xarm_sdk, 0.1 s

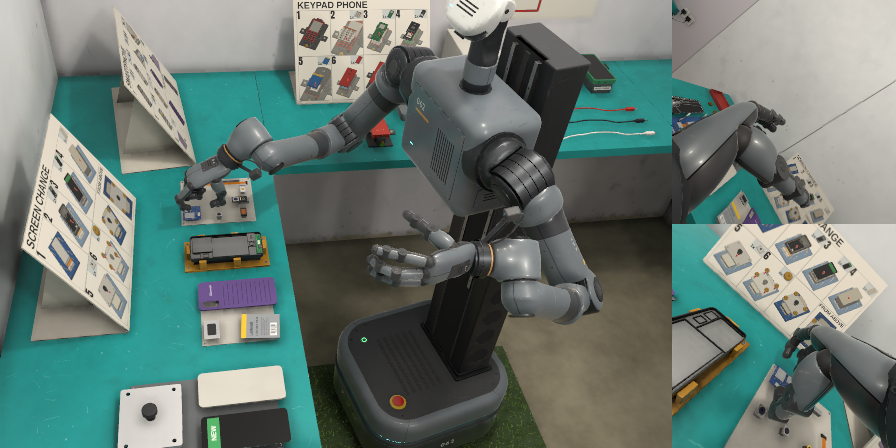R 601 -217 48, 14 -2 -99, 99 -9 14, 27, tips 17 17 108, 27 77 109, 6 44 75, -13 40 67. L 392 318 380, 60 -79 9, -80 -61 -1, 96, tips 17 13 122, 29 -106 124, 6 -107 125, -18 -107 121. Base. Camera 855 1019 1164, -33 -66 -68, -92 39 7
right.set_servo_cartesian([601.0, -217.2, 48.3, 172.0, 0.3, 84.6])
right.set_gripper_position(242)
right.move_thumb(17.2, 16.6, 108.0)
right.move_index(26.7, 76.9, 109.4)
right.move_middle(5.6, 43.9, 74.9)
right.move_ring(-13.1, 40.3, 66.6)
left.set_servo_cartesian([392.5, 317.9, 380.3, -4.9, -84.5, 132.1])
left.set_gripper_position(850)
left.move_thumb(16.8, 12.6, 122.0)
left.move_index(29.1, -105.9, 123.5)
left.move_middle(5.6, -106.9, 124.6)
left.move_ring(-18.0, -107.0, 121.0)
base.move(0.0, 0.0, 0.0)

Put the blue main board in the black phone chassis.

right.set_servo_cartesian([611.2, -233.3, 45.3, 176.2, -0.2, 76.6])
right.set_gripper_position(247)
right.move_thumb(17.3, 15.8, 108.0)
right.move_index(26.8, 76.9, 109.4)
right.move_middle(5.6, 43.9, 75.0)
right.move_ring(-13.3, 40.3, 66.7)
